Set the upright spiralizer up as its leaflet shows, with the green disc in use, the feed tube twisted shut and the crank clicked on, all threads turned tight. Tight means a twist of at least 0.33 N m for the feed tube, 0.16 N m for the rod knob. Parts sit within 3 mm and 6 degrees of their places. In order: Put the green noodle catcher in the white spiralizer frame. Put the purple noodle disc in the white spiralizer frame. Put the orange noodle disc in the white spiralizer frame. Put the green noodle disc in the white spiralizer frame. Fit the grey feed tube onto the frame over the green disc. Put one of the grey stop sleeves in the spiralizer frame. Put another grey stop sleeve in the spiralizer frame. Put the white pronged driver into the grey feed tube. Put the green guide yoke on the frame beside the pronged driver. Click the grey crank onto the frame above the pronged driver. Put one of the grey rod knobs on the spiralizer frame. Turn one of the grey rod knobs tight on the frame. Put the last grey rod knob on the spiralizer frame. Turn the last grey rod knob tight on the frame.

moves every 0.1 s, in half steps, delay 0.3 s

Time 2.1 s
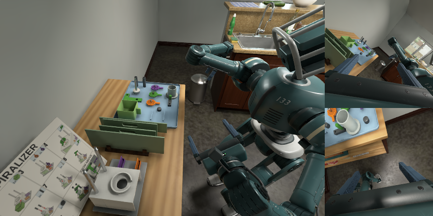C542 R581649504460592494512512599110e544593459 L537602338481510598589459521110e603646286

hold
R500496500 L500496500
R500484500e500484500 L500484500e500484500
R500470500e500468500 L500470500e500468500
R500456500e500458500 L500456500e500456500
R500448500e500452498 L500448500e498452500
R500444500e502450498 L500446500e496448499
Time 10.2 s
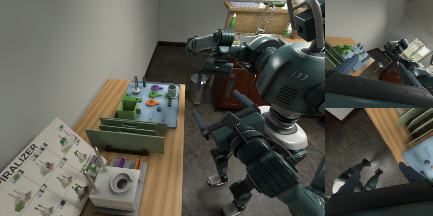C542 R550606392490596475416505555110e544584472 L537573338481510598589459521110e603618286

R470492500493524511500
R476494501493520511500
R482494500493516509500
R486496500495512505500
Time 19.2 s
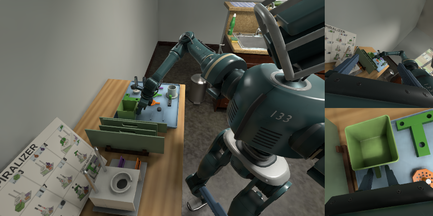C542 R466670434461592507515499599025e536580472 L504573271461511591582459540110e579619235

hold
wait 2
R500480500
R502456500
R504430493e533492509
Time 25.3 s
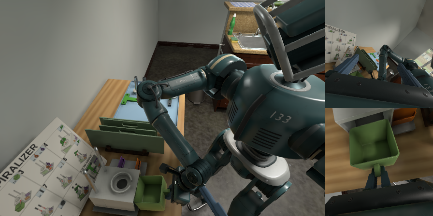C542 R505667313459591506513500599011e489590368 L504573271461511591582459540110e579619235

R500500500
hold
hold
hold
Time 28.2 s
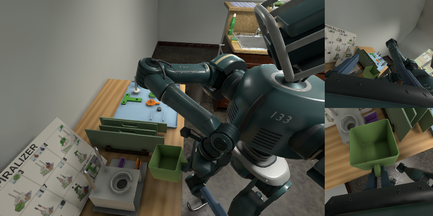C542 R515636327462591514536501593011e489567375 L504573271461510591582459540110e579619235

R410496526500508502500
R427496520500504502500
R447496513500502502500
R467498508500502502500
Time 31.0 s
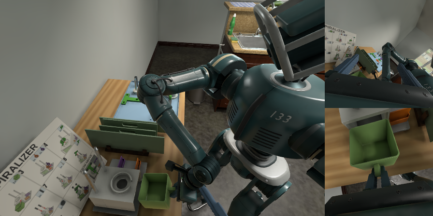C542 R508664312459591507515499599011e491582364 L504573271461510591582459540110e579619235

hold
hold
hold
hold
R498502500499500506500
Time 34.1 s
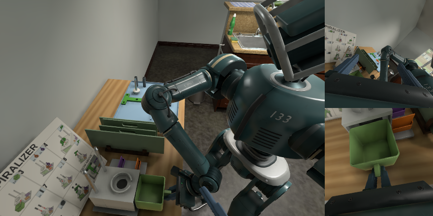C542 R502670313438578508512500599011e495585356 L504573271461510591582459540110e579619235

R488500501
R488500501
R490500500
R494500501
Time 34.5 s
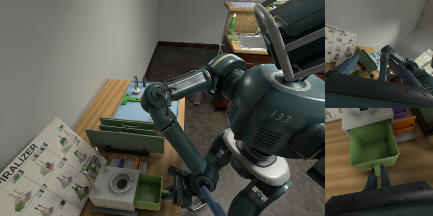C542 R500670313438578508512500599011e495585357 L504573271461510591582459540110e579619235

hold
hold
R486500501500502500500
R472500503
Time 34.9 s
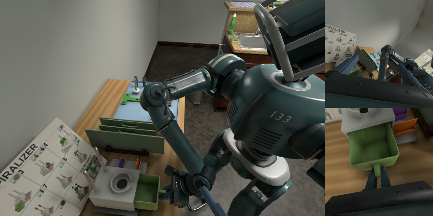C542 R498670314438578508512500599011e494585358 L504573271461511591582459540110e579619235

R456500504498502500500
R448500506e487486524
R446498507
R450498506
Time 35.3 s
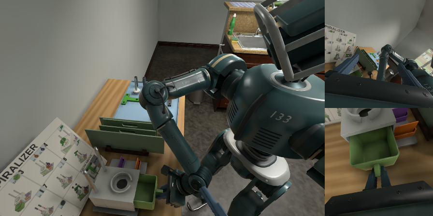C542 R493670314438578508513500599011e493584361 L504573271461510591582459540110e579619235

R462500503
R474500502
hold
R496498501
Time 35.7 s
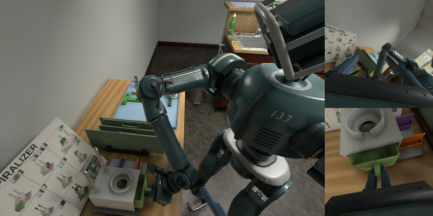C542 R483670316438578508513501599011e490582365 L504573271461511591582459540110e579619235

hold
hold
hold
hold
hold
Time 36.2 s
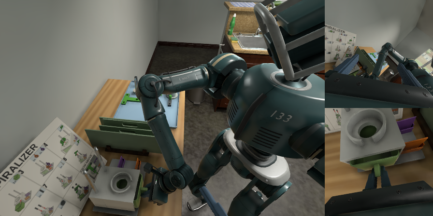C542 R481669316438578508513501599011e490582366 L504573271461511591582459540110e579619235

R490500500
R482500500
R480500501
R484500502498498500500
R490500502
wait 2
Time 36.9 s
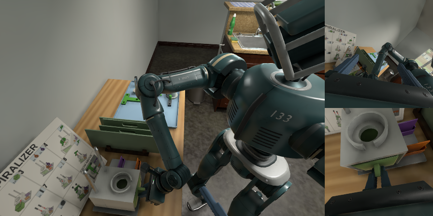C542 R478670316438578508513501599011e489582368 L504573271461511591582459540110e579619235

R502500500500500500523
hold
hold
hold
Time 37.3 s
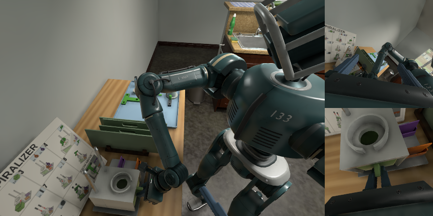C542 R477670316438578507513501599017e489582368 L504573271461510591582459540110e579619235

hold
hold
R512486499
R526466498
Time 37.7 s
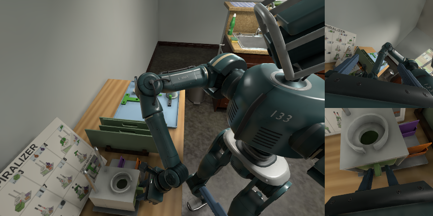C542 R477670316438578507513501599034e489582368 L504573271461510591582459540110e579619235

R546440495
R560420500e511448493
R555410524502500500500e506436515
R540408554501500498500e499432546
R516418585501500496500
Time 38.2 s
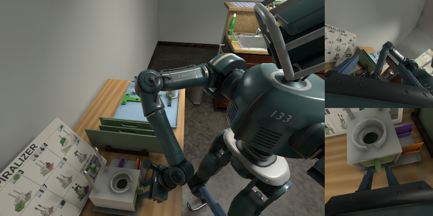C542 R484660315438578507513502599034e490575367 L504573271461510591582459540110e579619235

R497436597501502496500
R494464567e479502583
R496488526e478546544
R497500503500500500500e479570524
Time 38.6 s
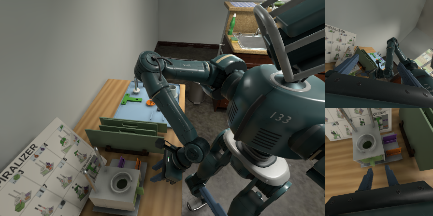C542 R491641331440580506513501599034e488562382 L504573271461510591582459540110e579619235

Re482568521
R498500500e487570515
Re491574513
R498498500500500500497e493574512
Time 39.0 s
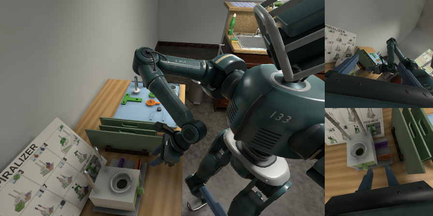C542 R491639334440580507513501599034e484574390 L504573271461510591582459540110e579619235

R488486534e497554548
R474468580500500498500
R461464610499502496500
R451468615499502496500
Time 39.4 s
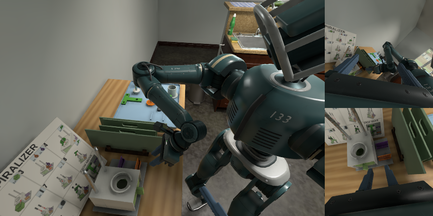C542 R490638336441580507513501599031e483588395 L504574271461510591582459540110e579619235

R445476614499500496500
R443480613499500496500
R452484616501500494500e584492642
R464488622e600494634
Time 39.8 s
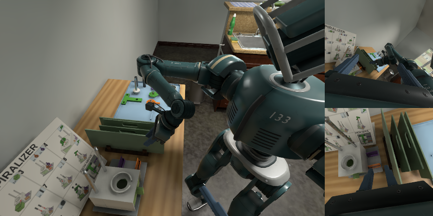C542 R482632357443582507514501599031e488585428 L504573271461510591582459540110e579619235

R479490626499502496500
R492492628499502496500
R502496629501502496500
R511498629
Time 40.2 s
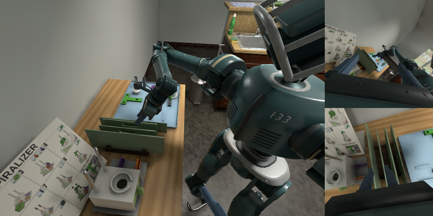C542 R473629383447584507513501599031e509585457 L504573271461510591582459540110e579619235

R518500627501500496500
R526502625e659522538
R528504627501502496500e648524518
R532506626501502496500e638520502
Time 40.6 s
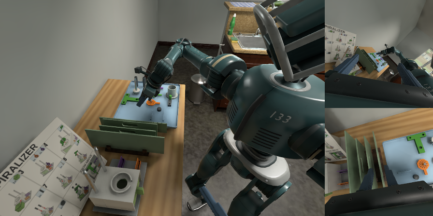C542 R474628410449586507514501599031e541588474 L504573271461510591582459540110e579619235

R536508625501500496500e629512489
R542514622501500496500e619512482
R545518619501502496500e603514475
R550524615501502494500e584512472
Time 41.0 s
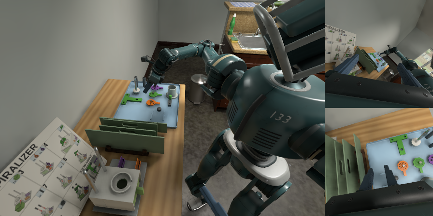C542 R481630437453588506515501599031e572592475 L504573271461510591582459540110e579619235

R539522585
R520514542
R506506515
R504506509
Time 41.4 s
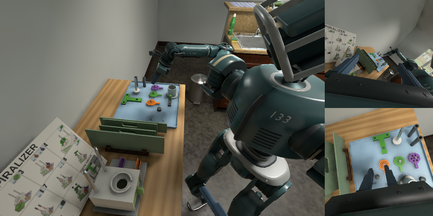C542 R492635463456590506515501599031e590594470 L504573271461510591582459540110e579619235

R505506511501500498500
R505506511
R505504511
R507506511
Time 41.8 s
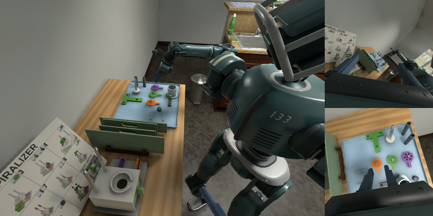C542 R494636466457590506515500599031e592594469 L504573271461510591582459540110e579619235

R507506511e508472498
R504506509498500499500e504448501
R504506509e504434499
R504508507e497420497
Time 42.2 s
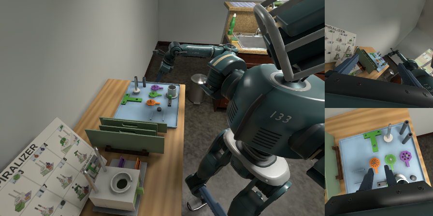C542 R495637468457590507515500599031e593592469 L504573271461511591582459540110e579619235

R505510503498498499500e490382492
R504510501498496499500e465350482
R504508507498500499500e444338470
R504508516500504500500e434366464
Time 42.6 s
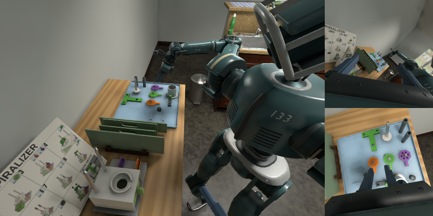C542 R496639470458591506515501599031e592574468 L504574271461511591582459540110e579619235

R504504518e453418474
R506506515e476462485
R507506513e486480491
R515518527501500498500
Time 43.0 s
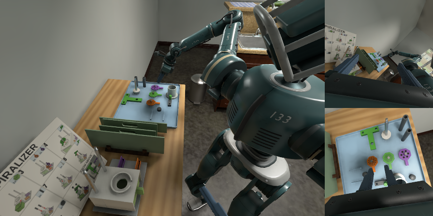C542 R497639473459591506515501599031e581547462 L504574271461510591582459540110e579619235

R528540563501502498500
R538562588500502498500
R538570590499500496500
R533566578
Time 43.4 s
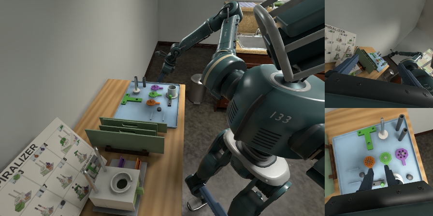C542 R500644480459591507516500599031e580548463 L504574271461510591582459540110e579619235

R526556564501500498500
R520544549
R514530532501502498500
R509518519
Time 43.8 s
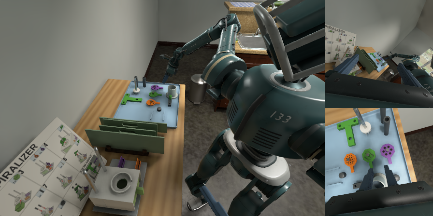C542 R507657496461592506515501599031e584563469 L504573271461511591582459540110e579619235

R504506507
hold
hold
R500500500
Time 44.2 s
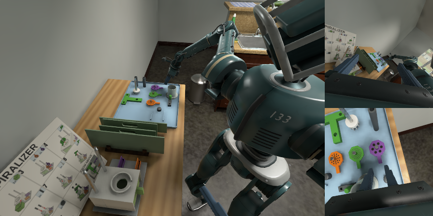C542 R510663502462592506516500599031e583566470 L504573271461511591582459540110e579619235

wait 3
R495512503500498500500
R487526505
R481540507500498500500
R479546507500498500500
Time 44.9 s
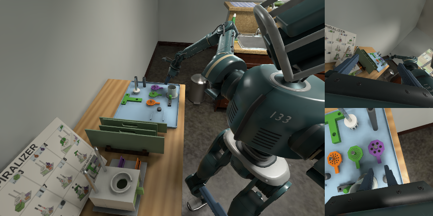C542 R510664502462592506515500599031e583567470 L504573271461510591582459540110e579619235

R479544505
R482540504
R488530503
R492520502
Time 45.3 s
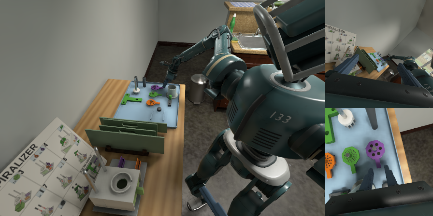C542 R506672503462593505514500599031e577573473 L504573271461511591582459540110e579619235

R496510501500500500500
R498504500
R498502500500500500469
hold
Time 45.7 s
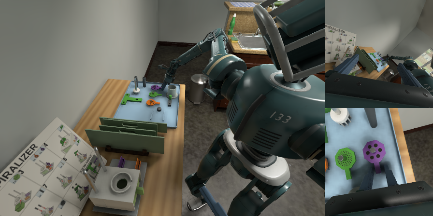C542 R504677504462593506514500599031e574576474 L504573271461510591582459540110e579619235

hold
R499502496
hold
hold
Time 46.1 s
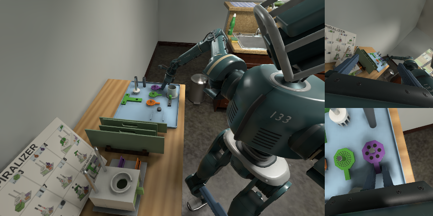C542 R504677504463593506514499599014e574576474 L504573271461511591582459540110e579619235

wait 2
Re494498501
Re478482501
R500504498498500500500e461472501
R501504498e461470499
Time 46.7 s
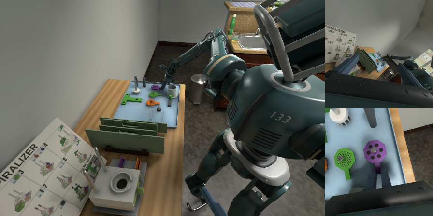C542 R504677504462592506514499599013e573576474 L504573271461510591582459540110e579619235

R501506498e461476499
Re463480499
Re465484498
R501508498e467486498
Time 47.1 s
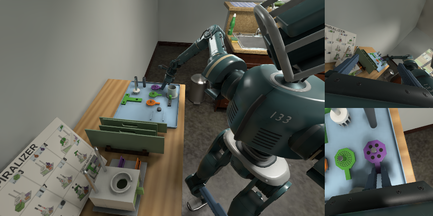C542 R504677504462592506514500599013e566570474 L504573271461510591582459540110e579619235

R503508497e468488497
Re470488497
Re470490497
R503510497497500497500e470494497
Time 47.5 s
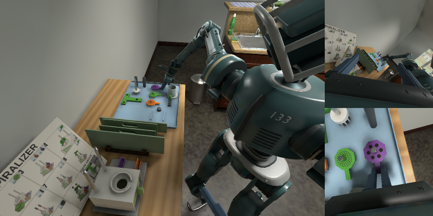C542 R503676504461592506514499599013e560566473 L504573271461510591582459540110e579619235

Re470492495
R505510497e470492495
R505500497e476486493
R505480497
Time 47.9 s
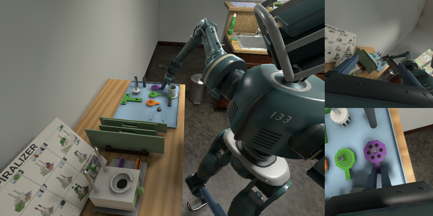C542 R503676504461592506514500599013e555563472 L504574271461510591582459540110e579619235

R498454490498504500500
R490430476495512503500
R482428449487522507500
R470440419480536511500
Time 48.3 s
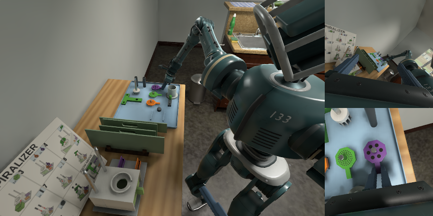C542 R504673503462592505514501599013e552558470 L504573272461511591582459540110e579619235

R461452396475546516500
R456454387471552517500
R458454385469552518500
R458454385471552517500
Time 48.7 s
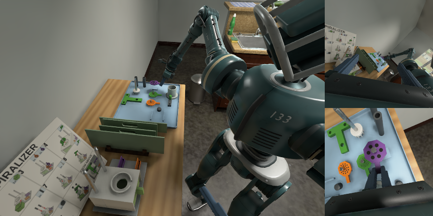C542 R499660490457590504534512593013e555546464 L504573271461511591582459540110e579619235

R456454385471550517500
R454454388471548517500
R453454390471546517500
R450454393471542517500
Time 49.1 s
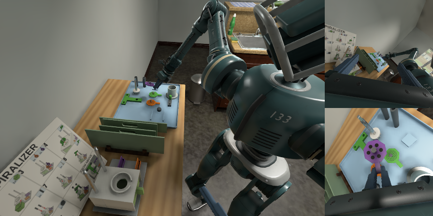C542 R488649463445583505566539565013e562543463 L504573271461511591582459540110e579619235

R446454394471538515500
R442452395471536515500
R440452395471534515500
R438452398471534515500
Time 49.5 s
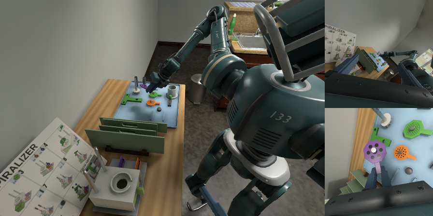C542 R478640442438578507575557535013e563554469 L504573271461511591582459540110e579619235

R440452397471534515500
R444450396469536516500
R456448393467536516500
R469444390463536519500
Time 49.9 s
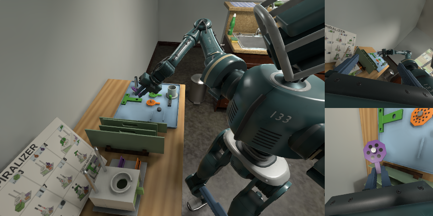C542 R465630419431572508572569502013e542571472 L504573271461511591582459540110e579619235

R487442388462536520500
R504442388458536520500e377568398
R513448402461532518500e397544397
R515460424468526514500
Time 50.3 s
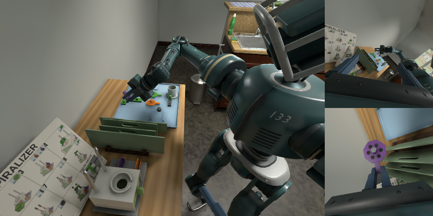C542 R456619396424565509559573465013e514591460 L504573271461511591582459540110e579619235

R513472441474520510500
R511476444478518510500e454482435
R511484436472520511500e457440434
R511500419459528516500e455420422
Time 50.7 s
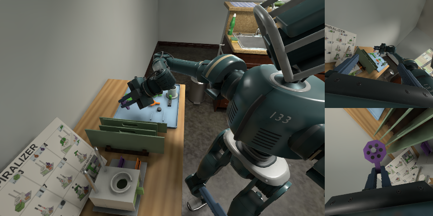C542 R459609376419558510539566436013e496598441 L504574271461511591582459540110e579619235

R508530416449532520500e462442412
R501566428447532521500e470490417
R494592442447528519500e482536432
R493602452451524518500e489562445
